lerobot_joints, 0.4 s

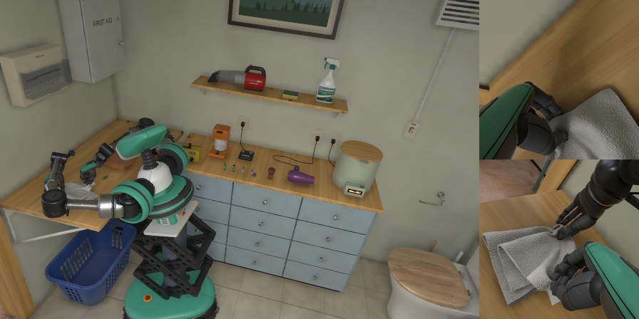R joints 121 35 -90 124 71 -75 70, 457 22 926, 0 1 -100, 92 40 0, 0, tips 17 45 122, 21 58 125, 5 56 124, -13 53 122, -28 55 109. L joints 112 34 -89 91 77 -84 61, 592 86 885, -27 -1 -96, -96 -5 27, 8, tips 11 -34 124, 20 -56 125, 4 -57 126, -13 -52 122, -27 -52 109. Torso joints 139. Base. Camera -606 1178 2011, 18 -83 -52, -96 -28 10
{"right_j1.pos": 121.5, "right_j2.pos": 34.6, "right_j3.pos": -90.5, "right_j4.pos": 123.8, "right_j5.pos": 71.1, "right_j6.pos": -75.2, "right_j7.pos": 70.4, "right_grip.pos": 0, "right_thumb_x.pos": 16.9, "right_thumb_y.pos": 44.8, "right_thumb_z.pos": 121.5, "right_index_x.pos": 21.1, "right_index_y.pos": 58.3, "right_index_z.pos": 125.1, "right_middle_x.pos": 4.6, "right_middle_y.pos": 56.2, "right_middle_z.pos": 123.5, "right_ring_x.pos": -12.6, "right_ring_y.pos": 53.3, "right_ring_z.pos": 121.9, "right_little_x.pos": -28.0, "right_little_y.pos": 54.6, "right_little_z.pos": 109.2, "left_j1.pos": 112.2, "left_j2.pos": 33.7, "left_j3.pos": -89.2, "left_j4.pos": 91.0, "left_j5.pos": 77.2, "left_j6.pos": -84.0, "left_j7.pos": 60.9, "left_grip.pos": 8, "left_thumb_x.pos": 11.2, "left_thumb_y.pos": -33.8, "left_thumb_z.pos": 124.4, "left_index_x.pos": 20.4, "left_index_y.pos": -55.9, "left_index_z.pos": 124.7, "left_middle_x.pos": 4.4, "left_middle_y.pos": -57.3, "left_middle_z.pos": 126.4, "left_ring_x.pos": -13.1, "left_ring_y.pos": -51.6, "left_ring_z.pos": 121.8, "left_little_x.pos": -27.5, "left_little_y.pos": -52.4, "left_little_z.pos": 109.1, "t1.pos": 139.1, "forward.pos": 0.0, "left.pos": 0.0, "turn_left.pos": 0.0}

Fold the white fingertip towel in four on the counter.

{"right_j1.pos": 122.2, "right_j2.pos": 30.3, "right_j3.pos": -88.7, "right_j4.pos": 121.0, "right_j5.pos": 72.9, "right_j6.pos": -76.2, "right_j7.pos": 69.9, "right_grip.pos": 0, "right_thumb_x.pos": 17.8, "right_thumb_y.pos": 57.4, "right_thumb_z.pos": 116.1, "right_index_x.pos": 20.3, "right_index_y.pos": 46.2, "right_index_z.pos": 120.6, "right_middle_x.pos": 4.7, "right_middle_y.pos": 53.1, "right_middle_z.pos": 122.2, "right_ring_x.pos": -12.6, "right_ring_y.pos": 53.2, "right_ring_z.pos": 121.9, "right_little_x.pos": -28.0, "right_little_y.pos": 54.6, "right_little_z.pos": 109.2, "left_j1.pos": 112.1, "left_j2.pos": 33.6, "left_j3.pos": -89.3, "left_j4.pos": 91.0, "left_j5.pos": 77.2, "left_j6.pos": -84.0, "left_j7.pos": 61.0, "left_grip.pos": 0, "left_thumb_x.pos": 17.9, "left_thumb_y.pos": -64.3, "left_thumb_z.pos": 111.8, "left_index_x.pos": 20.1, "left_index_y.pos": -42.8, "left_index_z.pos": 119.6, "left_middle_x.pos": 4.9, "left_middle_y.pos": -47.1, "left_middle_z.pos": 121.6, "left_ring_x.pos": -12.2, "left_ring_y.pos": -47.4, "left_ring_z.pos": 120.1, "left_little_x.pos": -27.5, "left_little_y.pos": -52.8, "left_little_z.pos": 109.1, "t1.pos": 139.1, "forward.pos": 0.0, "left.pos": 0.0, "turn_left.pos": 0.0}
